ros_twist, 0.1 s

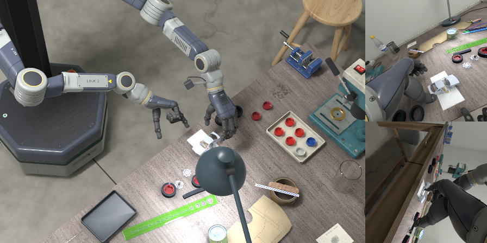R 687 107 49, 80 -23 -55, 24 97 -5, 63, tips 15 -6 124, 15 100 125, 6 44 74, -10 40 66, -22 39 59. L 791 207 76, 16 -27 -95, -98 4 -17, 70, tips 15 -5 125, 21 -89 126, 4 -89 125, -12 -90 122, -28 -91 108. Camera 1380 -635 1747, -35 39 -85, 67 74 7

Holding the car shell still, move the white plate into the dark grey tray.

right_twist: {linear: {x: 0.081, y: 0.010, z: -0.021}, angular: {x: -0.01, y: -0.33, z: 0.27}}
right_gripper: {position: 0.063}
right_thumb: {thumb_x: 0.000, thumb_y: 0.000, thumb_z: 0.000}
right_index: {index_x: 0.000, index_y: 0.000, index_z: 0.000}
right_middle: {middle_x: 0.000, middle_y: 0.000, middle_z: 0.000}
right_ring: {ring_x: 0.000, ring_y: 0.000, ring_z: 0.000}
right_little: {little_x: 0.000, little_y: 0.000, little_z: 0.000}
left_twist: {linear: {x: 0.002, y: -0.026, z: -0.101}, angular: {x: 0.02, y: 0.09, z: 0.00}}
left_gripper: {position: 0.061}
left_thumb: {thumb_x: 0.000, thumb_y: -0.011, thumb_z: 0.000}
left_index: {index_x: 0.000, index_y: 0.015, index_z: 0.000}
left_middle: {middle_x: 0.000, middle_y: 0.013, middle_z: 0.000}
left_ring: {ring_x: 0.000, ring_y: 0.014, ring_z: 0.000}
left_little: {little_x: 0.000, little_y: 0.017, little_z: -0.003}
